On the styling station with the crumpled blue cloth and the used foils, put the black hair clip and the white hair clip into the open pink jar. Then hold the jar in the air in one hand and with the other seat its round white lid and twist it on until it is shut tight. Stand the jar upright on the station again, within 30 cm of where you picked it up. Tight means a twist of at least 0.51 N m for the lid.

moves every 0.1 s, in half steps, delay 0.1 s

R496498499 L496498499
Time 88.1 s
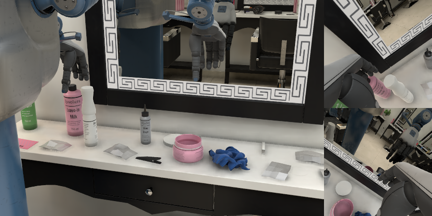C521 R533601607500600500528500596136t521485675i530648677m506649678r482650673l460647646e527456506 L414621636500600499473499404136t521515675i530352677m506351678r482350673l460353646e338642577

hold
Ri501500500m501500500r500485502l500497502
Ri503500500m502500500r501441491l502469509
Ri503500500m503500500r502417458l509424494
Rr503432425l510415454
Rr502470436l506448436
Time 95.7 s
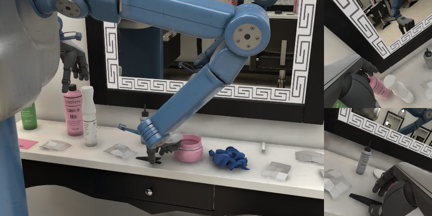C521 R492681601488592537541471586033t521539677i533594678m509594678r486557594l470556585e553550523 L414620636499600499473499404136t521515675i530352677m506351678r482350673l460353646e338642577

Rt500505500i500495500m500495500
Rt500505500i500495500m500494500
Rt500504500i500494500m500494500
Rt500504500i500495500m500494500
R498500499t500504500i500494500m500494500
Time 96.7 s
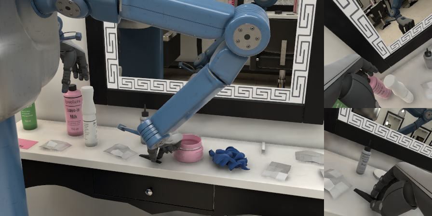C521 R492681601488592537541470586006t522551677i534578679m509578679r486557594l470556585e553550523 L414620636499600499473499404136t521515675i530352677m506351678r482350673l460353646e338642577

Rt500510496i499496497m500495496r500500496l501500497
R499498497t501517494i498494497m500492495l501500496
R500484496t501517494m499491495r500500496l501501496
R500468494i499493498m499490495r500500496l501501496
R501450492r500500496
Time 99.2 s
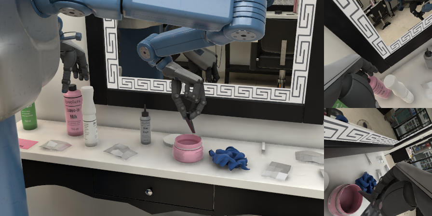C521 R523643607504592460600499508000t523555676i532572676m508577678r486561579l469559572e555547546 L414620636499600500473499404136t521515675i530352677m506351678r482350673l460353646e338642577

R502510501
R500504500499502497500t495513495
R496502499
hold
hold
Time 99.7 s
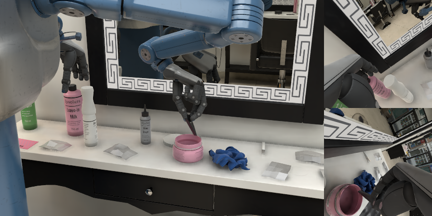C521 R523645607504591458600498505000t523555676i532572676m508577678r486561579l469559572e555549549 L414620636499600499473499404136t521515675i530352677m506351678r482350673l460353646e338642577

hold
R494498500507498498500
R490500498518496498500
R486504497526492499500
R484508496530492499500
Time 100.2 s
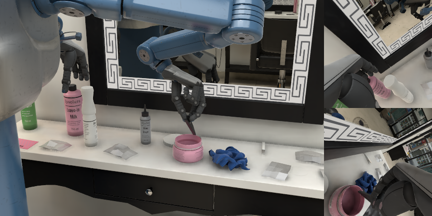C521 R522645608505594465600497507000t523555676i532572676m508577678r486561579l469559572e555548547 L414621636499600499473499404136t521515675i530352677m506351678r482350673l460353646e338642577

R485512499529492498500
R487518499524494498500t494513495i500498499
R491528501515496499500
R494536500509498499500
R496540500
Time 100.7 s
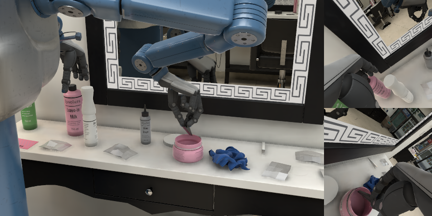C521 R520653609508599485599494512000t522555676i533571676m508577678r486561579l469559572e555549540 L414620636499600499473499404136t521515675i530352677m506351678r482350673l460353646e338642577

R498540499
R498538499503500499500
R499532497
R496528499505500498500e498510510
R498522499508500497500e499506508
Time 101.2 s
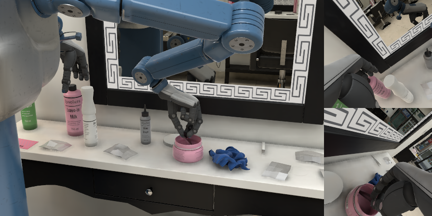C521 R520663610509599487599492512000t522555676i533571676m508577678r486561579l469559572e554553543 L414620636499600499473499404136t521515675i530352677m506351678r482350673l460353646e338642577

R498518499508500497500
R498514499505500498500t495510497i500499500m500492497
R496512499t498503499m500497499
R498506499503500499500t500499500i500501500m500501500
R496502499
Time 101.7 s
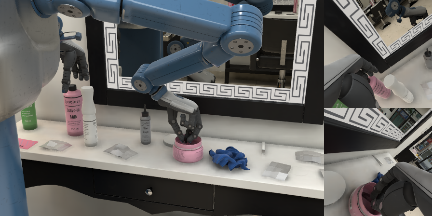C521 R520667610511599491599490512000t522554676i533571676m508578679r486561579l469559572e554555544 L414620636499600499473499404136t521515675i530352677m506351678r482350673l460353646e338642577

Ri500502500
Rt500500499i500502500m500501499
Rt500497499i500503500m500503499
R496498499t499493500i501510501m500508500r500498503l501498503
Rt499492501i501511502r500498505l500498505
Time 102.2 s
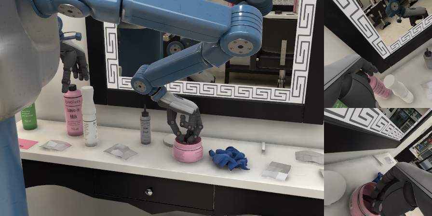C521 R520667610511599492599490511005t522551675i533574676m508581678r486561579l469559572e554555544 L414620636499600499473499404136t521515675i530352677m506351678r482350673l460353646e338642577

Rt499496501i501509501m501504500r500496506l501496506
Rt500500501i500505501r500498508l501498507
R498494499t500501500r500500506
R498480499r500501505l500501504
R498464499r500500503l501500503
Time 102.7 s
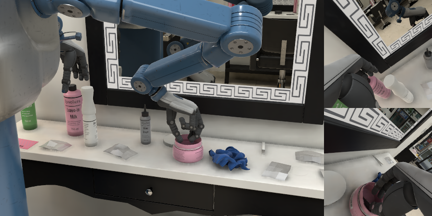C521 R520666610511599492599490511019t521546677i534586678m509587678r486558590l470555582e554555544 L414620636499600499473499404136t521515675i530352677m506351678r482350673l460353646e338642577

R501452496r499500503
R510446497503500499500r500499502
R525446497l500500501
R543454493504500500500t500498500i500502500m500502500
R566468491508500501500t500494500i500506500m500505500
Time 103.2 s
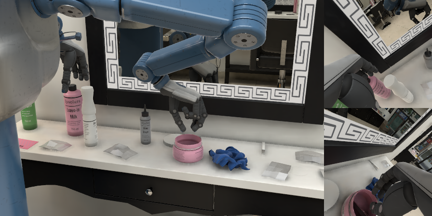C521 R525654609511599494599489511020t521546676i534587678m509587678r486557594l470555585e555547535 L414620636500600499473499404136t521515675i530352677m506351678r482350673l460353646e338642577

R583482489512498502500t500493500i500507500m500507500
R597496486515498501500
R604504484517498500500
R608512485519498501500i500501500
R608516485521498501500
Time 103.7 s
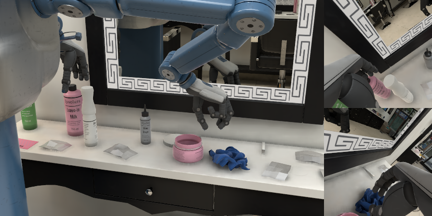C521 R550654607509599506599490512034t521539676i534594678m509594678r486557594l470555585e554533516 L414620636500600499473499404136t521515675i530352677m506351678r482350673l460353646e338642577

R607520483523498502500
R607522483521498501500
R604526484519498501500
R600530484517500500500
R592534488515500499500
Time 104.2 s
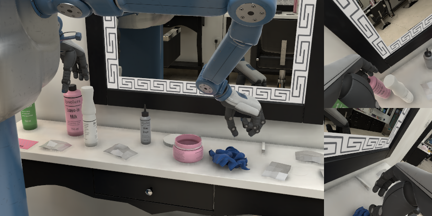C521 R578661605506597522599491512034t521539676i534594678m509594678r486557594l470555585e552527507 L414620636500600499473499404136t521515675i530352677m506351678r482350673l460353646e338642577

R581536496511500498500
R562536506509500499500
R545532517
R530528528
R517524534
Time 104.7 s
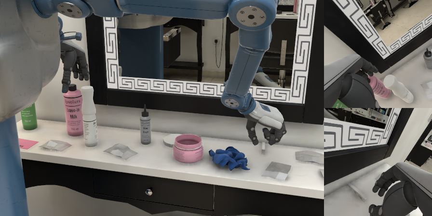C521 R594670608505596528599491512034t521539676i534594678m509594678r486557594l470555585e554532512 L414620636499600500473499404136t521515675i530352677m506351678r482350673l460353646e338642577

R509518533
R505512526
R502508518
R503504510
hold
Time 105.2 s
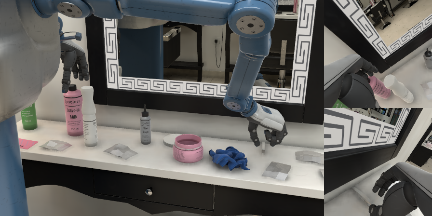C521 R596674614506596528599490512034t521539676i534594678m509594678r486557594l470555585e555537518 L414620636499600499473499404136t521515675i530352677m506351678r482350673l460353646e338642577

R497498501
hold
hold
hold
R499498502
R500502506
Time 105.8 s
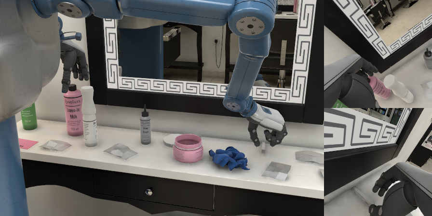C521 R596674615506596528599490512034t521539676i534594678m509594678r486557594l470555585e555537518 L414620636499600499473499404136t521515675i530352677m506351678r482350673l460353646e338642577

R498504510
R498502510503498499500
R501502509
R500502506500498500500
R499502508e503506516
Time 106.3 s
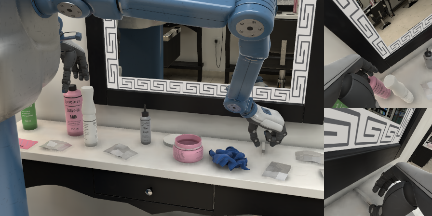C521 R596676617506596529599490513034t521539676i534594678m509594678r486557594l470555585e555539520 L414620636499600499473499404136t521515675i530352677m506351678r482350673l460353646e338642577

R498502510e502508518
R500502511e502508518
R499506504
R499506502
R496508499
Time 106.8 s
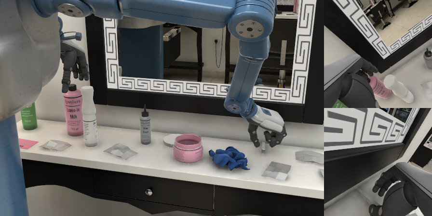C521 R597678620506596528599490513034t521539676i534594678m509594678r486557594l470555585e555540523 L414620636499600499473499404136t521515675i530352677m506351678r482350673l460353646e338642577

R496508499
R498506499
R498506499
R499506497
R499508497
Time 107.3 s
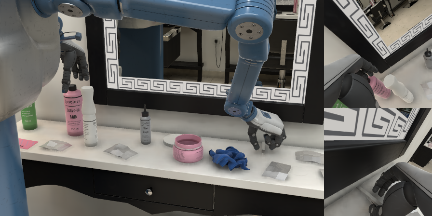C521 R597680620506596529599490513034t521539676i534594678m509594678r486557594l470555585e555541524 L414620636499600499473499404136t521515675i530352677m506351678r482350673l460353646e338642577

R498508499
R496508499
R496508499
R498496499
R498496499
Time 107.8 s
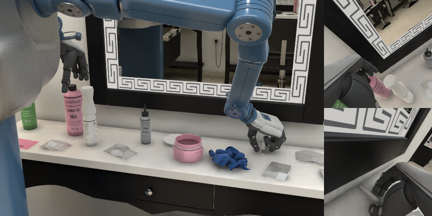C521 R597682619505596528599490513033t522539676i534594678m509594678r486557594l470555585e555542525 L414620636500600500473499404136t521515675i530352677m506351678r482350673l460353646e338642577

hold
hold
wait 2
R496494499t500501500i500498500m500498500
Rt500504500i500495500m500495500
Ri500495500
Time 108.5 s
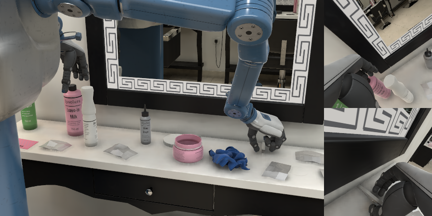C521 R597682620506596528599490513032t522540676i534593678m509593678r486557594l470555585e555542525 L414620636499600499473499404136t521515675i530352677m506351678r482350673l460353646e338642577

Rt500504500i500495500m500495500
Rt500503500i500495500m500495500
Rt500503500i500495500m500495500
Rt499503500i500495500m500495500
Rt499504500i500495500m500495500
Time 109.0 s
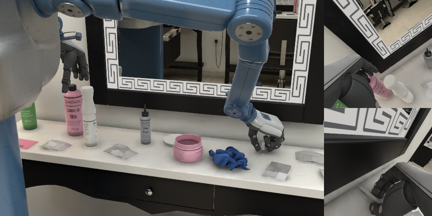C521 R597682620506596528599490513018t522545676i534584678m509585678r486557594l470555585e555542525 L414620636499600499473499404136t521515675i530352677m506351678r482350673l460353646e338642577

Rt500504500i500494500m500495500
Rt500504500i500494500m500495500
R498498499t500504500i500496500m500495500
Rt500499500i500500499m500495500
R497496497t500502500i499497499m500499500
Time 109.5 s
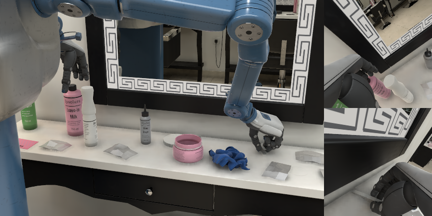C521 R597682620506596529599490513008t521549677i534579679m509578678r486557594l470555585e555542525 L414620636499600499473499404136t521515675i530352677m506351678r482350673l460353646e338642577

R495488490t501509497i499494498m500498498r500500498l500501498
R494476483t502516495i498491498m499495497r500500496l501500496
R492462471t502519494i498491497m499492496r500500496l501501496
R488452463500498500500r500500496l501501496
R484446453i498490497m500491496r500500496l501501496
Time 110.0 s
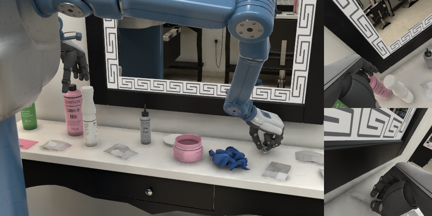C521 R596678616506596528599490513005t521551676i534577679m509578678r486557590l470556581e555539521 L414621636499600499473499404136t521515675i530352677m506351678r482350673l460353646e338642577

R474444450498498499500i498492497r499500496
R460444453492496499500t499513496i499497499m499490495r499501496l500501497
R443448464488492498500r500501496l500501497
R427452479482488497500t498513496r500501496l500501497
R412456495476484495500r500501497l500501497
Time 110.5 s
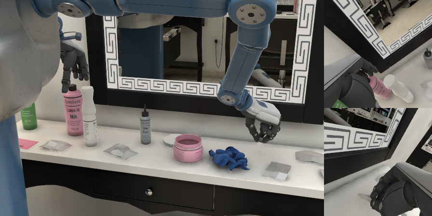C521 R586663604507597523598489518000t523555676i533572677m508577678r486558583l470558575e552526506 L414620636499600499473499404136t521515675i530352677m506351678r482350673l460353646e338642577

R401460507472480496500
R394464513470480495500t497513495m500489495r499502498l500501498
R391466516468480494500
R391466516468480494500
R391466516468480494500i500498499r500502499
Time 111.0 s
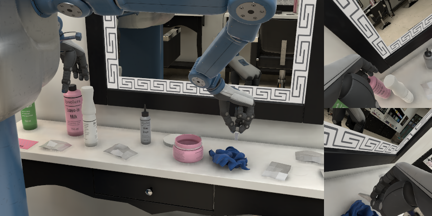C521 R561653605511599499593490536000t523554676i533572677m509577678r486560580l469559572e553528510 L414620636499600499473499404136t521515675i530352677m506351678r482350673l460353646e338642577

R391466516466480494500
R389466516465480495500
R393470517467480496500t496513496i500499500
R405478513472482496500e507546578
R419486510476486495500
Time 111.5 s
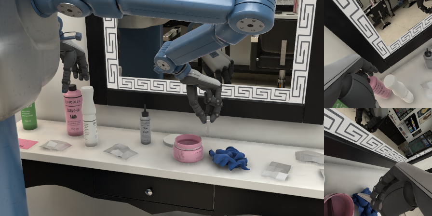C521 R534645608519595475585497553000t523554676i533572677m509577678r486561579l469559572e556539525 L414620636499600499473499404136t521515675i530352677m506351678r482350673l460353646e338642577

R441494508482490497500
R458502503485492499500t495513495m499489494
R478506502
R489508500
hold
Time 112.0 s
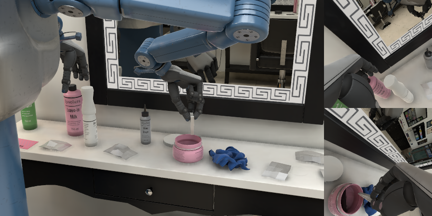C521 R524644609524591465581502559000t523554676i533572677m508577678r486561579l469559572e556545535 L414620636499600499473499404136t521515675i530352677m506351678r482350673l460353646e338642577

hold
hold
R497498497506494502500t494513495i500500499
R496500494513486505500
R493502489521480508500
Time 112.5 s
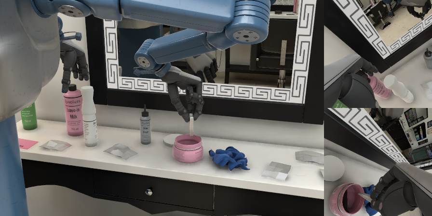C521 R524645609523591466580502560000t522554676i533572677m508577678r486561579l469559572e556544534 L414620636499600499473499404136t521515675i530352677m506351678r482350673l460353646e338642577

R492500486526476510500
R494500487528474511500
R494502487528474511500
R494506487528474511500
R493508489525476512500
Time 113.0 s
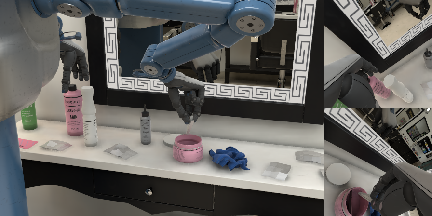C521 R523647608520598493564492576000t522555676i533572676m508577678r486561579l469559572e554532512 L414620636500600499473499404136t521515675i530352677m506351678r482350673l460353646e338642577

R493518489520482510500t493512495i500500501m500488494
R494528493514488508500
R494540498t494512495i498495498m500489494
R496544499504498501500
R496544499
